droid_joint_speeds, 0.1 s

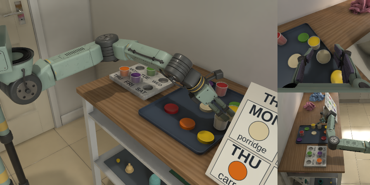R joints -22 95 83 97 -55 -74 117, 861 -290 89, 69 -21 -69, -29 -96 0, 63. Torso joints 618. Base. Camera 293 -852 629, 33 77 -54, 92 -40 0

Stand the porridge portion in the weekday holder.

[-0.03, -0.13, 0.12, 0.06, 0.16, 0.07, -0.08, 0.48, 0.000, 0.000, 0.000, 0.00]
